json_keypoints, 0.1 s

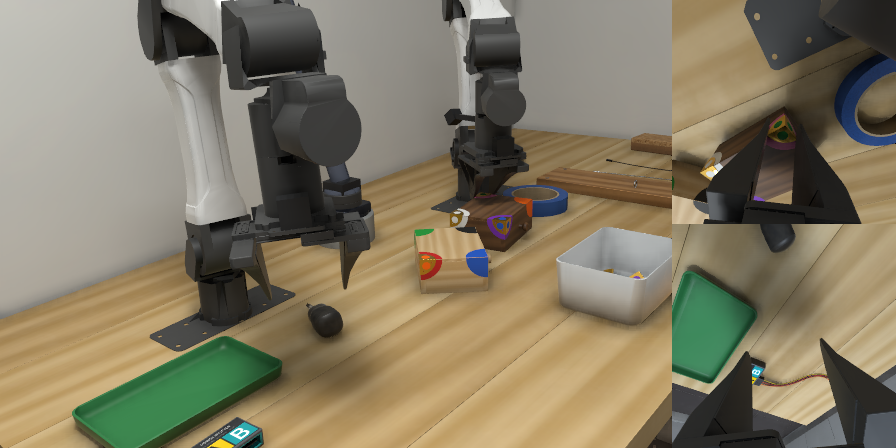R 268 -342 115, 9 -1 -100, 67 74 5, 75. L 142 194 54, -2 1 -100, 58 81 0, 30. Camera 757 -789 407, -66 67 -33, 73 68 -7
{"right": {"points": [257.5, -341.1, 234.4, 236.0, -377.1, 112.3, 299.5, -306.6, 117.3]}, "left": {"points": [144.3, 192.2, 173.9, 156.9, 214.1, 53.9, 127.5, 173.0, 53.9]}}

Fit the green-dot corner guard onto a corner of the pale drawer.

{"right": {"points": [257.4, -341.0, 234.5, 236.1, -377.1, 112.4, 299.5, -306.5, 117.5]}, "left": {"points": [143.2, 192.1, 176.3, 155.6, 214.0, 56.4, 126.7, 173.7, 56.3]}}
